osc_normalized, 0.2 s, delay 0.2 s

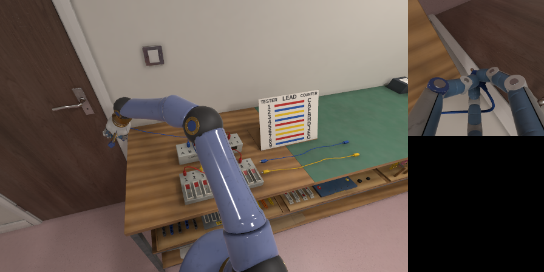R 694 357 947, 44 41 -80, 58 55 60, 2, tips 0 -3 142, 12 2 145, -11 3 146. Base. Head -15 44. Camera 20 130 1509, 70 -19 -69, -26 -97 0

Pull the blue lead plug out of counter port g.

[-0.070, 0.192, -0.034, 0.000, 0.000, 0.000, 0.90, 0.000, 0.000, 0.000, 0.000, 0.000, 0.000, 0.000, 0.000, 0.000, 0.000, 0.000, 0.000, 0.000, 0.000]
